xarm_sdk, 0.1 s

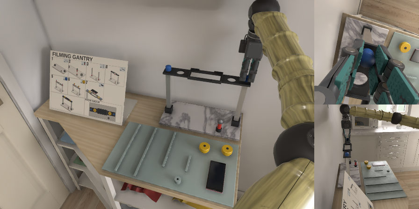R 991 -148 282, 0 -1 -100, -97 -26 0, 20. Camera 232 -277 765, 61 44 -66, 56 -83 -5
arm.set_servo_cartesian([990.8, -147.6, 281.8, 179.8, -0.2, -74.8])
arm.set_gripper_position(149)

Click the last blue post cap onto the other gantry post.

arm.set_servo_cartesian([991.0, -147.9, 276.4, 179.8, -0.2, -74.9])
arm.set_gripper_position(2)
